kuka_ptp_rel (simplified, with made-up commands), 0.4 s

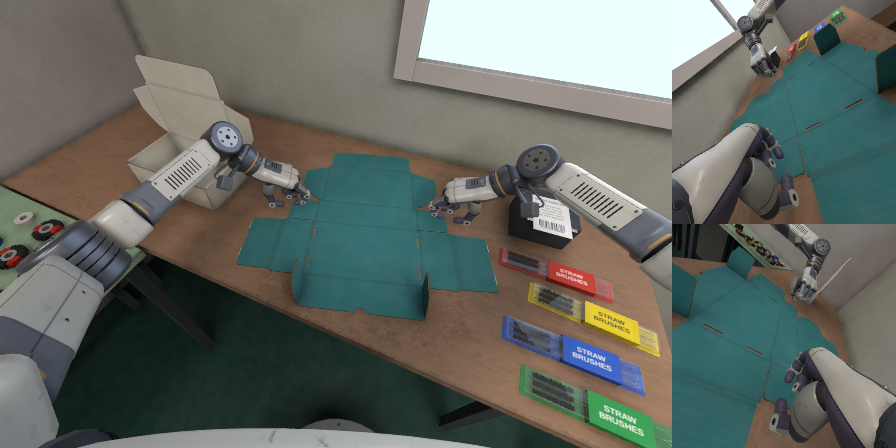R joints 60 49 -67 74 111 -62 -66, 596 -244 26, 2 11 -99, 24 96 11, 13, tips 17 27 107, 17 66 108, 6 43 74, -10 40 67, -21 39 60. L joints 58 31 -55 64 97 -72 -66, 624 146 27, 0 -11 -99, -9 99 -11, 13, tips 17 -27 106, 17 -67 108, 6 -43 74, -10 -40 66, -21 -39 60. Torso joints 608. Base. Head 3 50. Camera 127 4 564, 64 3 -77, 5 -100 0

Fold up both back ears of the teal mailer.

R: PTP_REL {A1 -0.32, A2 -1.85, A3 0.23, A4 -3.52, A5 0.13, A6 -0.41, A7 -2.11}
L: PTP_REL {A1 0.29, A2 -1.96, A3 0.01, A4 -4.16, A5 -0.06, A6 -0.01, A7 -2.53}
